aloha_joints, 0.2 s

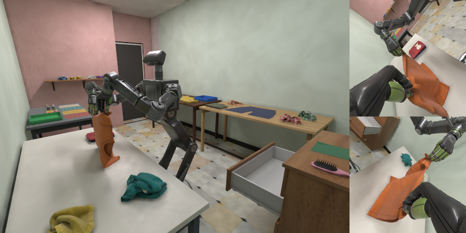R joints 58 42 -36 99 90 -91 -47, 484 -175 1058, 18 0 -98, 0 100 0, 0, tips 16 40 125, 21 52 126, 5 49 126, -13 47 121, -28 49 110. L joints 75 35 -46 97 94 -90 -36, 482 107 1130, 18 1 -98, 1 100 1, 0, tips 14 -38 125, 21 -52 126, 5 -53 127, -13 -47 121, -28 -49 110. Torso joints 457. Base. Camera 765 1154 1370, -59 -76 -27, -79 61 -2
[1.306, 0.616, -0.799, 1.696, 1.635, -1.578, -0.623, 0.00, 0.014, -0.038, 0.125, 0.021, -0.052, 0.126, 0.005, -0.053, 0.127, -0.013, -0.047, 0.121, -0.028, -0.049, 0.110, 1.018, 0.736, -0.621, 1.735, 1.574, -1.584, -0.827, 0.00, 0.016, 0.040, 0.125, 0.021, 0.052, 0.126, 0.005, 0.049, 0.126, -0.013, 0.047, 0.121, -0.028, 0.049, 0.110, 0.457, 0.000, 0.000, 0.000]

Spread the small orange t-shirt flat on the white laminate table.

[1.266, 0.610, -0.811, 1.658, 1.597, -1.537, -0.690, 0.00, 0.020, -0.081, 0.102, 0.019, -0.029, 0.114, 0.005, -0.038, 0.119, -0.013, -0.047, 0.122, -0.028, -0.050, 0.109, 0.992, 0.716, -0.634, 1.682, 1.533, -1.540, -0.887, 0.00, 0.021, 0.080, 0.103, 0.019, 0.029, 0.115, 0.005, 0.037, 0.119, -0.012, 0.047, 0.122, -0.028, 0.049, 0.110, 0.457, 0.000, 0.000, 0.000]
